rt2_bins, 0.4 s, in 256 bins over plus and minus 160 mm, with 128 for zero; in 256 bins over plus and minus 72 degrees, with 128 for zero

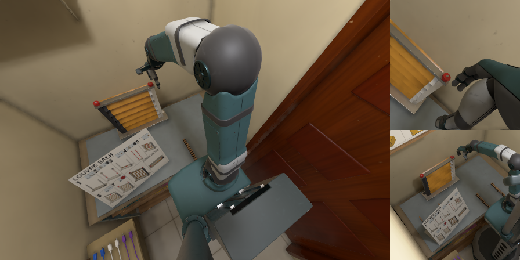R 588 48 1245, 0 0 -100, 100 6 0, 64, tips 15 8 124, 22 86 125, 4 87 125. Base. Camera -1 140 1695, 45 -25 -86, -49 -87 0

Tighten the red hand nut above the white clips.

1 128 128 128 128 128 128 85 128 128 128 128 128 128 128 128 128 128 128 128
